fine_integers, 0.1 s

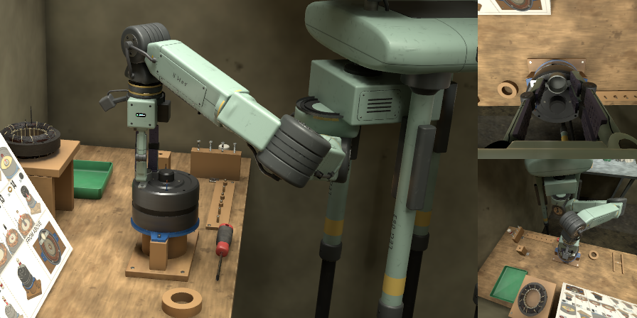R 600 -22 187, -1 -1 -100, -41 -91 1, 42. Base. Camera 954 1372 768, -34 -87 -36, -94 34 6
59977,-2249,18709,30670,-6514,-63,4199,0,0,0

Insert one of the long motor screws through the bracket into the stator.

58863,-3439,21003,30671,-6514,-43,4198,-4,2,-1
